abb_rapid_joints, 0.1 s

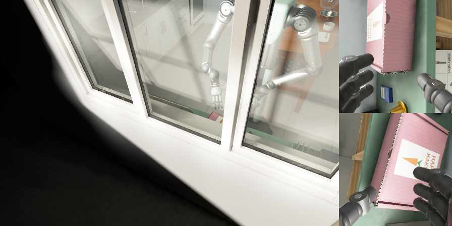R joints 0 26 -26 105 -50 -48 58, 444 -79 150, 33 40 -86, 81 35 47, 47, tips 0 -34 145, 23 31 146, 0 31 146, -23 31 147. L joints -6 31 -74 91 49 -10 35, 372 80 90, 85 -28 -46, -47 1 -88, 56, tips 0 38 145, 23 -36 147, 0 -36 147, -23 -37 147. Torso joints 898. Base. Camera 1530 461 1365, -49 -48 -72, -61 79 -11
T_ROB_R: MoveAbsJ [-0.1,25.6,-25.8,105.2,-49.7,-47.9,58.2], vmax, fine, tool0;
T_ROB_R: g_MoveTo 46.9;
T_ROB_R: Set_thumb [0.0,-33.6,145.1];
T_ROB_R: Set_index [23.0,31.1,146.5];
T_ROB_R: Set_middle [0.0,31.1,146.5];
T_ROB_R: Set_ring [-23.0,30.6,146.7];
T_ROB_L: MoveAbsJ [-6.1,31.1,-74.1,90.6,48.7,-10.0,35.4], vmax, fine, tool0;
T_ROB_L: g_MoveTo 56.3;
T_ROB_L: Set_thumb [0.0,37.6,144.9];
T_ROB_L: Set_index [23.0,-36.2,147.0];
T_ROB_L: Set_middle [0.0,-36.4,146.9];
T_ROB_L: Set_ring [-23.0,-36.6,147.1];
Set_torso [898.4];
Set_base [0.0,0.0,0.0];

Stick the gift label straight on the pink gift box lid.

T_ROB_R: MoveAbsJ [-4.9,31.1,-21.1,112.0,-54.5,-45.1,62.8], vmax, fine, tool0;
T_ROB_R: g_MoveTo 66.0;
T_ROB_R: Set_thumb [0.0,-43.7,145.1];
T_ROB_R: Set_index [23.0,41.6,146.5];
T_ROB_R: Set_middle [0.0,41.5,146.5];
T_ROB_R: Set_ring [-23.0,42.2,146.7];
T_ROB_L: MoveAbsJ [-7.2,41.8,-73.2,100.7,45.0,-10.9,38.7], vmax, fine, tool0;
T_ROB_L: g_MoveTo 69.0;
T_ROB_L: Set_thumb [0.0,44.6,144.8];
T_ROB_L: Set_index [23.0,-43.2,146.9];
T_ROB_L: Set_middle [0.0,-42.6,146.8];
T_ROB_L: Set_ring [-23.0,-43.4,147.1];
Set_base [0.0,-0.1,0.0];
